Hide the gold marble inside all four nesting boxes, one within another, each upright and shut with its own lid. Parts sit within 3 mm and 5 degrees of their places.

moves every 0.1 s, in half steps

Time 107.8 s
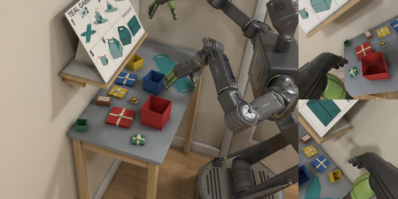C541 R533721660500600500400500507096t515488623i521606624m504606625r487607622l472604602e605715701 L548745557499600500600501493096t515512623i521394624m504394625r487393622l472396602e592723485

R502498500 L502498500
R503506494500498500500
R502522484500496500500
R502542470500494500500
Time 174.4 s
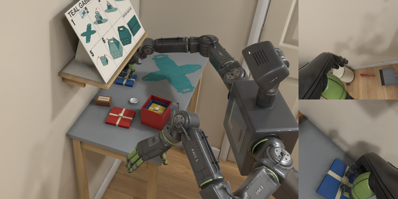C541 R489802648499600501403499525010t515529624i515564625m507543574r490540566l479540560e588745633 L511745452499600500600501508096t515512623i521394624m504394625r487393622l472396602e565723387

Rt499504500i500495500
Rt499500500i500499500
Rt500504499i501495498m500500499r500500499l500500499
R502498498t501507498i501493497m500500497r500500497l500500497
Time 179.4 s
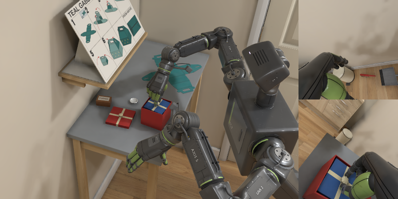C541 R526782573490599498455494411008t516531624i515562626m507544565r490543557l478542552e603735635 L511745452499600500600501508096t515512623i521394624m504394625r487393622l472396602e565723387

R500504498500500498500
R498506498503500492500
R497508495506500487500
R502498500499500504500t499507499
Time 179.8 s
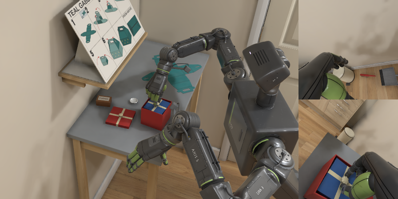C541 R525783573495600500454498411008t516530624i515562626m507544565r490543557l478542552e599737635 L512745452499600500600501508096t515512623i521394624m504394625r487393622l472396602e565722387

R506496501
hold
hold
hold
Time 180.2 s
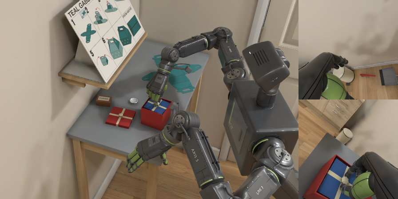C541 R525782573491600498455494411008t516530625i516562626m507544565r490543557l478542552e602735635 L511745452499600500600501508096t515512623i521394624m504394625r487393622l472396602e565723387

hold
R502496498
R502492500
R502488500498496502500
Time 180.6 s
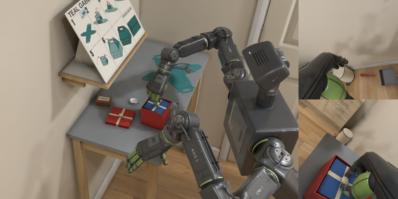C541 R525782573491600498455494411008t515530625i516562626m507544565r490543557l478542552e602735635 L511745452499600500600501508096t515512623i521394624m504394625r487393622l472396602e565722387

R504486501497494504500
R504490499497496504500
hold
hold
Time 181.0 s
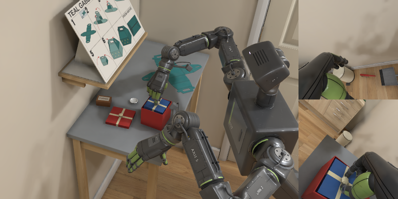C541 R526780573489599496457492410008t515530625i516562626m507544565r490543557l478542552e603734635 L511745452499600500600501508096t515512623i521394624m504394625r487393622l472396602e565722387

hold
hold
hold
R502500500
hold
R502498498
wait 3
R502498498500502500500
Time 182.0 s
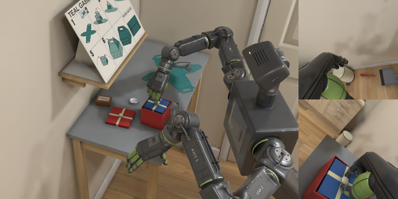C541 R526781573489599496457492410008t515530625i516562626m507544565r490543557l478542552e603734635 L511745452499600500600501508096t515512623i521394624m504394625r487393622l472396602e565722387

R502500498
R502502498500502500500
R502504498
R500502498t502507498
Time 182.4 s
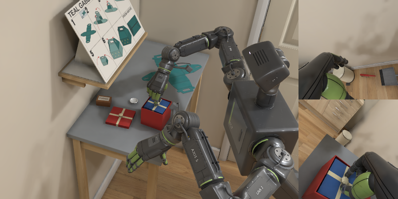C541 R526782573489599496456492411008t515530625i516562626m507544565r490543557l478542552e603734635 L511745452499600500600501508096t515512623i521394624m504394625r487393622l472396602e565722387

R498502498
R500504498500500498500
R500506498503500494500
R499506496504500488500
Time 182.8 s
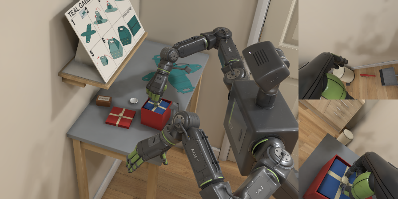C541 R525783573492600497456494410008t516530624i516562626m507544565r490543557l478542552e602735635 L511745452499600500600501508096t515512623i521394624m504394625r487393622l472396602e565722387

R497508495504500486500
R498508498
R500506500502500498500
R502498498500500500500
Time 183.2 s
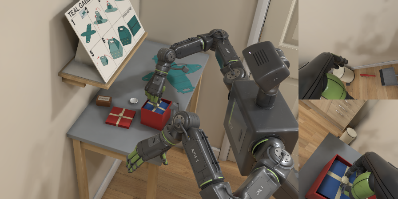C541 R525784572497600499456498410008t516531624i516562626m507545565r490543557l478542552e598737635 L511745452499600500600501508096t515512623i521394624m504394625r487393622l472396602e565722387

R502496500t500506498
hold
hold
R502498498
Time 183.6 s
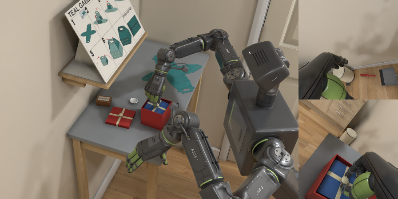C541 R525784572497600498456497410008t516530624i516562626m507545565r490543557l478542552e598737635 L511745452499600500600500508096t515512623i521394624m504394625r487393622l472396602e565723387

hold
R502498500500500498500
R500502502495498491500
R498506502492498487500
hold
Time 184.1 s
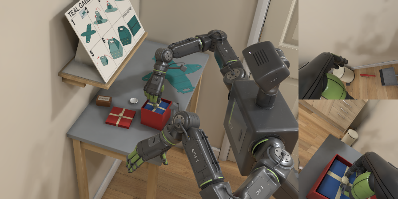C541 R525785573503600495456497410008t516530624i516562626m507545565r490543557l478542552e596739634 L511745452499600500600501508096t515512623i521394624m504394625r487393622l472396602e565722387

hold
hold
R504498499500500500500
R502498498
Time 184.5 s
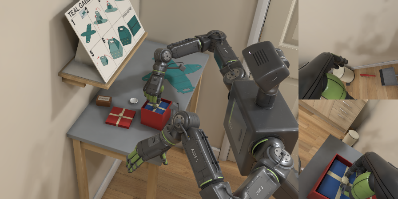C541 R525785573504600495456497410008t516530624i516562626m507545565r490543557l478542552e596739634 L511745452499600500600501507096t515512623i521394624m504394625r487393622l472396602e565722387

Rt500505499i501495498
Rt500501500i500498500
Rt500499500i500501500
Rt500497500i499503500
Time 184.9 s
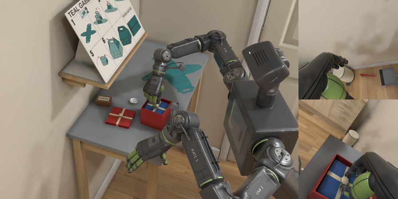C541 R525785573504600495456497410010t516529624i515563626m507545565r490543557l478542552e596739634 L511745452499600500600501508096t515512623i521394624m504394625r487393622l472396602e565722387

Rt500495500i500507500
Rt500488500i500513499m500501503r500498503l500498503
Rt500492500i500510499m499501504r500497504l500499503
Ri500505500m499499507r500498506l501498505
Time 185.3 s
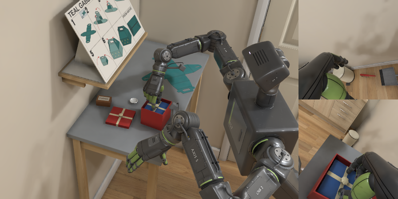C541 R525785573504600495456497410025t516519624i515574625m506545568r490540560l478540555e596739634 L511745452499600500600501508096t515512623i521394624m504394625r487393622l472396602e565723387

Rm500498506l501499504
Rm500499504r500501503l501499504
Rm500500503r500500502l500500502
Rr500500502
R502494498t499500500l500500501
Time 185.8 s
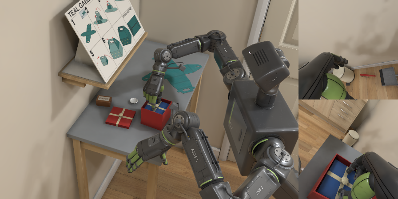C541 R525785573504600495456497410025t516519624i515575626m506544574r490540565l478539559e596739634 L511745452499600500600501508096t515512623i521394624m504394625r487393622l472396602e565722387

R502478498r500500501
R498462500500502500500
R478450499502510500500
R458452498504518501500
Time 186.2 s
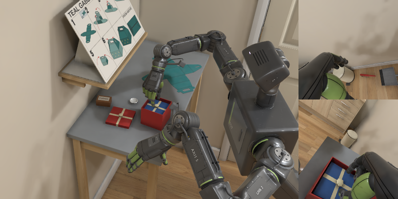C541 R523778573504600495453497412025t515519624i515575626m506544574r490540566l478539560e594740634 L511745452499600500600501508096t515512623i521394624m504394625r487393622l472396602e565722387

R441476500504526503500
R431504501501530504500
R433518503497532508500
R439520504492530511500
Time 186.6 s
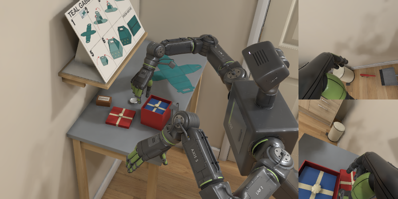C541 R508777573500600494436496423025t515519624i515575626m506544574r490540566l478539560e586744632 L511745452500600500600500508096t515512623i521394624m504394625r487393622l472396602e565722387

R441520504492530515500
R437520502494530515500
R433528501499530510500
R433540501503530505500
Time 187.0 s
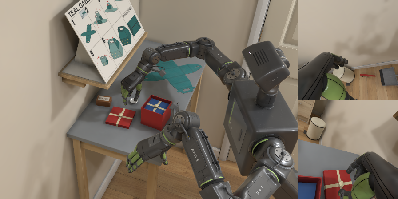C541 R493783574490599491421487440025t515519624i515575626m506544574r490540566l478539560e581748630 L511745452499600500600501508096t515512623i521394624m504394625r487393622l472396602e565722387

R446558499506526501500
R462566497506518497500
R480552497512510487500
R492532499513504482500e461510478
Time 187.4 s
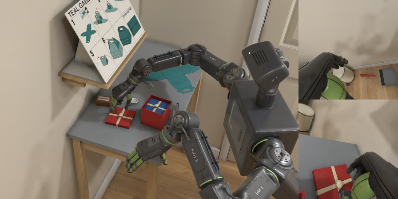C541 R484796574494600498413493452025t515519624i515575626m506544574r490540566l478539560e573754626 L511745452500600500600500507096t515512623i521394624m504394625r487393622l472396602e565722387

R498514498510502487500
R502502498505500497500
hold
hold
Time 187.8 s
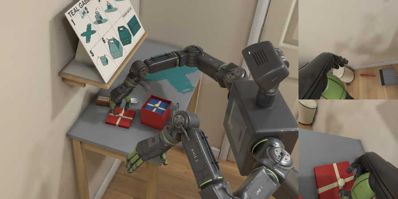C541 R484798575499600502412500452025t515519624i515575626m506544574r490540566l478539560e570754624 L511745452499600500600501508096t515512623i521394624m504394625r487393622l472396602e565722387

hold
R500500498t500501500i500498499
R502512498498500500500t500505500i500494499
R502522500498500502500
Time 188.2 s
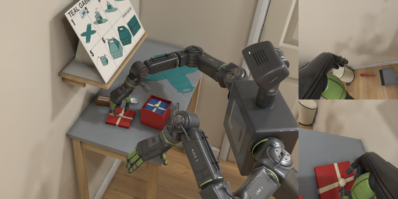C541 R484800574499600501412500452021t515521624i515571625m506544574r490540566l478539560e570755624 L511745452499600500600501508096t515512623i521394624m504394625r487393622l472396602e565722387

R502520500498500502500
R502512500t500503500i499497500
R504506499t500503500
Rt500503500i500497500
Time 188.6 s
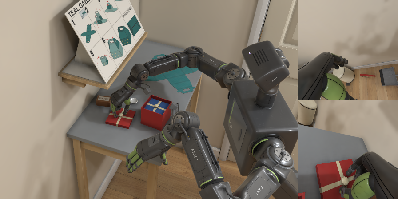C541 R484802575499600500412499452016t515525624i515568625m506544574r490540566l478539560e571756625 L511745452499600500600501508096t515512623i521394624m504394625r487393622l472396602e565722387

Rt500504500i500496500
Rt500504500
Rt500504500i500496500
R500498500t500504500i500496500
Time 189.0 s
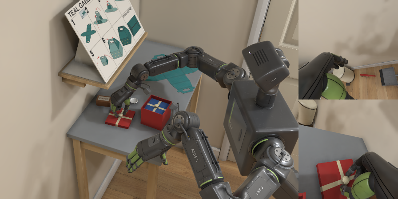C541 R484802575499600500412499452010t515529624i515565625m506544574r490540566l478539560e571756625 L511745452499600500600501508096t515512623i521394624m504394625r487393622l472396602e565722387

Rt500504500i500501500
Rt500504500
Rt500502499i500496499
Rt500504498i501490498m500500497r500500498l501500498
Rr500500497
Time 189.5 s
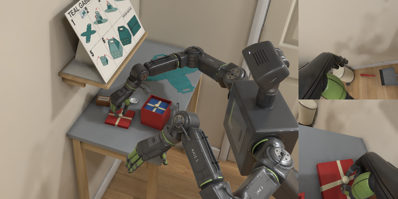C541 R484802575499600500412499452008t515531624i515563625m506544574r490540565l479539559e571756625 L511745452499600500600501508096t515512623i521394624m504394625r487393622l472396602e565722387

Rt501506499i501493499m500500497l501500497
R502494498m500500497r500500497l501500497
R504478499495500507500i501495499m500500497r500500497
R506454501492500517500m500500497r500500497l500500498
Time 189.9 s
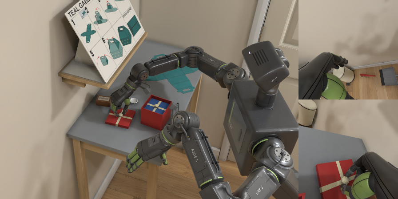C541 R484801574496600499412496452008t515531624i515562626m506544570r490540562l479539556e572755625 L511745452500600500600500507096t515512623i521394624m504394625r487393622l472396602e565722387

R510424501489502521500i501494498m500500497r500500497l500500498
R516402500489502519500
R526392500492502513500m500500497r500501498l500501498
R539396497497504506500
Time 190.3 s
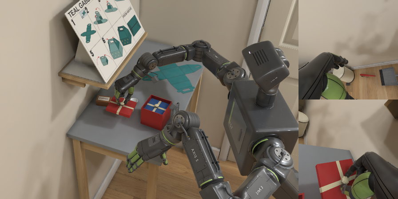C541 R487782575483598492413481454008t515531624i516562625m506544566r490540559l479539554e579749630 L511745452499600500600501507096t515512623i521394624m504394625r487393622l472396602e565722387

R559414496500506502500
R583436495500508500500r499502499l500501499
R600468495503512490500
R608496495508512483500
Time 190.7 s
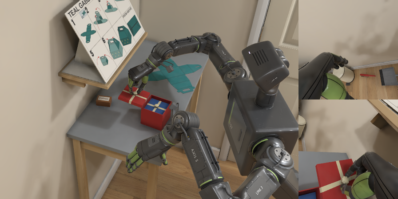C541 R503768574484599494410483460008t515531624i516562625m506544565r490542557l478541552e591741633 L511745452500600500600500507096t515512623i521394624m504394625r487393622l472396602e565722387

R608512493506512485500
R602520494503512490500
R575528496501508494500e566472503
R543530498500504498500
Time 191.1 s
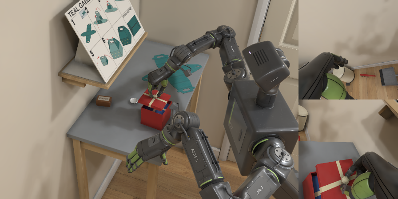C541 R524773573491600499406491467008t515531624i516562625m506544565r490542557l478541552e606733635 L511745452499600500600501507096t515512623i521394624m504394625r487393622l472396602e565723387

R518520498
hold
hold
hold
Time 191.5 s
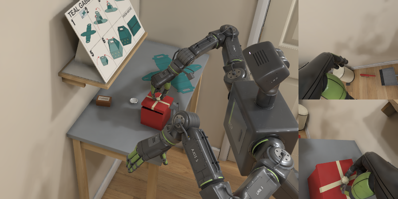C541 R526775573491600499406491467008t515531624i516562625m506544565r490542557l478541552e609732635 L511745452499600500600501508096t515512623i521394624m504394625r487393622l472396602e565723387

hold
R500500498498502500500
R500502498
R500504498
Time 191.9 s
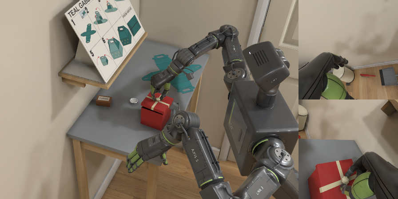C541 R526776573491600498406491468008t515531624i516562625m506544565r490542557l478541552e608732635 L511745452499600500600501507096t515512623i521394624m504394625r487393622l472396602e565723387

R500506498
R500506498
R500502498
R500502498
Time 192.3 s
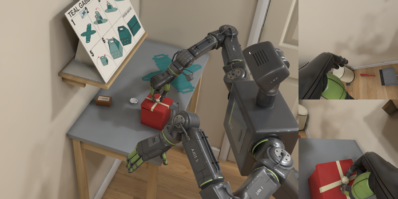C541 R526777573491600498406491468008t515531624i516562625m506544565r490542557l478541552e608732635 L511745452499600500600501507096t515512623i521394624m504394625r487393622l472396602e565723387

R500506500500502498500
R498508498503502490500
R496508497506500485500
R496506497504498488500
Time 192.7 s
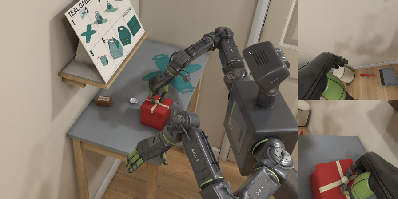C541 R525780573499600500405499468008t515531624i516562625m506544565r490542557l478541552e603734635 L511745452499600500600501508096t515512623i521394624m504394625r487393622l472396602e565723387

R498506498
hold
R504500499
hold
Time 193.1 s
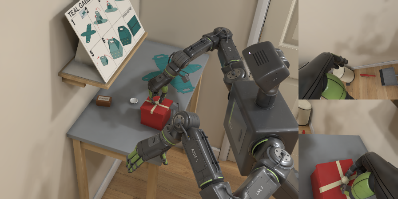C541 R525781573500600500405500468008t515531624i516562625m506544565r490542557l478541552e602735635 L511745452499600500600501508096t515512623i521394624m504394625r487393622l472396602e565723387

hold
Rt501505499i500496499
Rt500502500i500498500
Rt500499500i500501500
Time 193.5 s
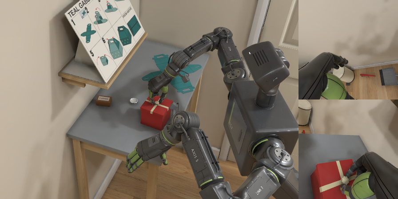C541 R525781573499600500405500468008t515530625i515563626m506544565r490542557l478541552e602735635 L511745452499600500600501508096t515512623i521394624m504394625r487393622l472396602e565723387

Rt500497500i500503500
Rt500495500i500505500
Rt500485500i500515500m500499503r500500502l500500502
Rt500480500i500520500m500500505l501497503
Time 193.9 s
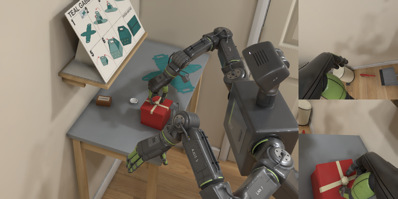C541 R525781573499600500405499468023t515521625i515573626m506543566r490542558l478541553e602735635 L511745452499600500600501508096t515512623i521394624m504394625r487393622l472396602e565723387

Rm500500506r500498506l501498505
Rm500500506
Rt500497500r500500504l500500503
Rm500500503r500500502l500500503
